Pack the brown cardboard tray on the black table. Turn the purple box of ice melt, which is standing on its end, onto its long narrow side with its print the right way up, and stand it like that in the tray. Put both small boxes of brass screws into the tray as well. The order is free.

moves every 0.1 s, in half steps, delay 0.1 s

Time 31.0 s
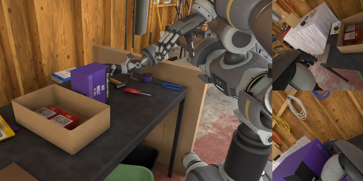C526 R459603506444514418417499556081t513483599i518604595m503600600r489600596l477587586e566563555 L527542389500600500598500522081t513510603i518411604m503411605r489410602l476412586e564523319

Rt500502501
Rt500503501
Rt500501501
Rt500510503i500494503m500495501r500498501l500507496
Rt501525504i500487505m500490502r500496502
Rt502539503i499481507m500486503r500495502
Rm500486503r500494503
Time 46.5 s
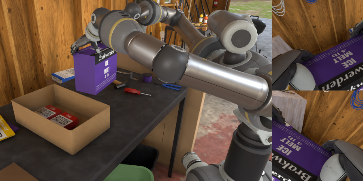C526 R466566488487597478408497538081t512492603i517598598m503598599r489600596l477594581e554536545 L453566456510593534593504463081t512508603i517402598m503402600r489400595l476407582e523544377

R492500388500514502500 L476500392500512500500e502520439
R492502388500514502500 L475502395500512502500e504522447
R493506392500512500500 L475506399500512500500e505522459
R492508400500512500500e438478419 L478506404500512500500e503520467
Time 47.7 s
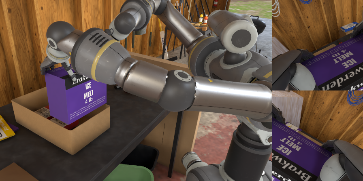C526 R461571442483597480417497555081t512492603i517598598m503598599r489599596l477594581e525517507 L442571412517593532584503446081t513508603i517402598m503402600r489400595l476407582e524553357

R504494499
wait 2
R504492501 L504492501
R506492501 L504490501
hold
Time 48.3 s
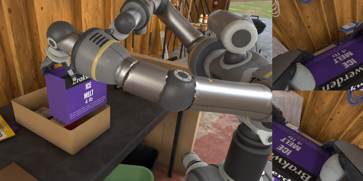C526 R461571442483597480417497555081t512492603i517598598m503598599r489599596l477594581e525517508 L442571413517593532584503446081t513508603i518402598m503402600r489400595l476407582e524553358

hold
hold
R505504503e495510505 L505504503
R505514505e489520510 L507516505500498500500
R505520503e487522508 L505520503
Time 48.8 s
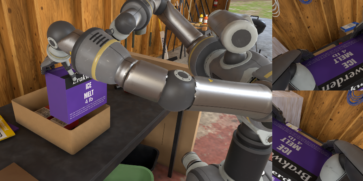C526 R461571442483597480417497555081t512492603i517598598m503598599r489599596l477594581e524518508 L442571413517593532584503446081t512508603i518402598m503402600r489400595l476407582e524554357

R502518502e488518504 L502516500
R504518499i501482506m501490502l500499500 L504516499
R506522501 L504522499
R502532502 L502532500
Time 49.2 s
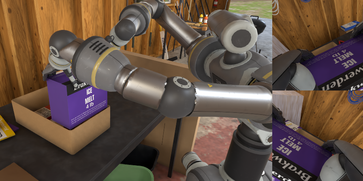C526 R461577442483597480417497555081t512492603i517598598m503598599r489599596l477594581e522522510 L443576413517593532585503447081t512508603i518402598m503402600r489400595l476407582e524557355

R502544500e484522499 L502542500
R504554499e476540504 L502552500e502528486
R504558499e474544504 L502556500e502528488
R502550502 L502550502i499516505r500501501e503526491
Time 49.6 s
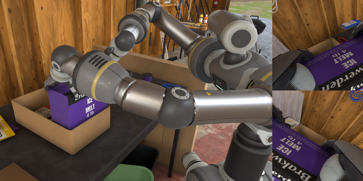C526 R462588442483597480417497555081t512492603i518598598m503598599r489599596l478591583e518528510 L443588413517593532585503447081t512508603i518402598m503402600r489400595l476407582e524563353

R504540501 L504538501e503522493
R504526501 L504526499e502516498
R504520499 L502518500e502512498
R502516500 L502514500e502508498
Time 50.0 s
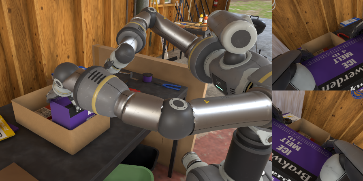C526 R462598442483597480417497555081t512492603i518598598m503598599r489599596l478591583e515533510 L443598413517593532585503447081t512508603i517402598m503402600r489399595l476407582e524568351

R504514499 L502512500e502508498
L502504500e502504500
R504500501 Le500502500
hold
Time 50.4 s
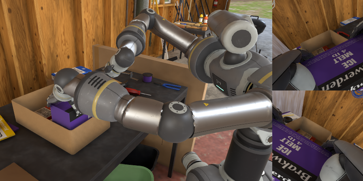C526 R462602442483596480417497555081t512492603i518599598m503598599r490600596l477591583e514535509 L443602413517593532585503447081t512508603i517402598m503402600r489399595l476407582e524570351

hold
R502506500t501523502i500487505m500492502r499498501 L502504502t501477502i500512504m500509502
Rt500508502i500496502m500497501r500499500l500501500 L502506502t501493502i500504502m500503501r500501500l500499500
Rt500499500i500501500m500501500r500501500 L502504502t500501500i500499500m500499500r500499500
R502502500r500501499 L502500502r500499499
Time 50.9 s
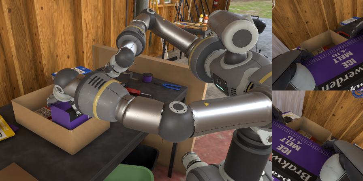C526 R462602442483596480417497555081t513492603i518599598m503599599r489600596l477592583e514535509 L443602413517593532585503447081t512509603i517401598m502402600r489399595l476407582e524570351

R502480500t500500499i500500499m500501499r500501499l500501499 L502480502t501500500i500500499m500499499r500499499l500499499
R504456501t500501500i500500499m500501499r500501499l500502499 L504454499t501499500i500500499m500499499r500499499l500498499
R514428510t500498499i500502498m500503497r500503498l500503497 L513426494t500501499i500497497m500497497r500497498l500497497e506458487
R525414518t501491496i500507495m500507495r500507495l500506494 L526414488t501508496i500492495m500493495r500493495l500494494e512450476
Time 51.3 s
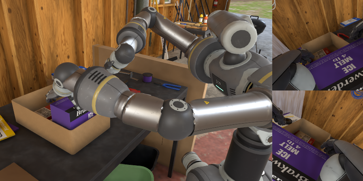C526 R462598442483597480417497555081t512489602i518600597m503600598r489601595l477593582e515533509 L443598413517593532585503447081t513511602i517400597m502400599r489398594l476406581e524568351

R534414525t498485492i500508494m500509493r500508494l499509492 L540416481t498514492i501492494m501492494r500492494e520456460
R539426530t498486492m500506496l498509492 L545426479t500514492i501494496r501495496l498492492e523464454
R533444527t499491495m500502499r500503498 L537444480t499509494m501498499e520472462
R523460519t501495496i499500500m500499501r500500501 L528460487t501505496i500499500r501501501
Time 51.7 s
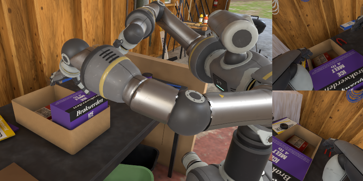C526 R469581447483597480417497555081t511476596i518608591m503609592r489609589l475602574e524526517 L451580410516593532585503447081t512523596i518392591m503392593r489390589l476401577e528559343

R513478508i499499501r500498502 L515478493i500501501r500502502
Ri500498502 Li500502502
hold
hold
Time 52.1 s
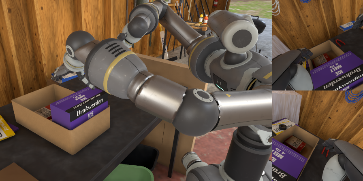C526 R472575450483597480417497555081t512471592i518608592m503608593r489608590l475603573e527525520 L454575408516593532585503447081t513528592i518392592m503392594r490392590l475397572e530556340

hold
hold
R498498500 L498500500
R496500501
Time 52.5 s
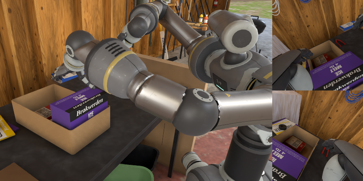C526 R472575450483597480417497555081t512471592i518607592m503608593r489608590l475603573e527525520 L454575408516593532585503447081t513529592i518393592m503392594r489392590l475397572e530556340

L498498500
hold
R500498500
hold
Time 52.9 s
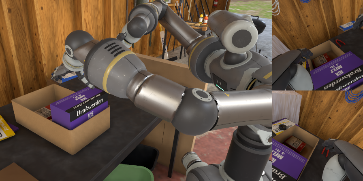C526 R472575450483597480417497555081t512471592i518607592m503608593r489608590l475603573e527525520 L454575408517593532585503447081t513529592i518393592m503392594r489392590l475397572e529556340

hold
hold
hold
hold
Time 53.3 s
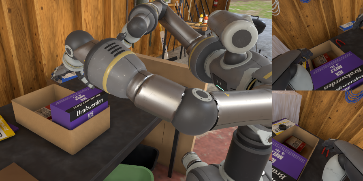C526 R471575450483597480417497555081t512471592i518607592m503608593r489608590l475603573e527525520 L454575408517593532585503447081t513529592i518393592m503392594r489392590l475397572e529556340

hold
hold
hold
hold
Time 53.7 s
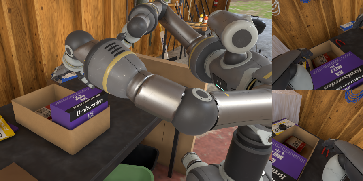C526 R471575450483597480417497555081t512471592i518607592m503608593r489608590l475603573e527525520 L454575408517593532585503447081t513529592i518393592m503392594r489392590l475397572e529556340

done
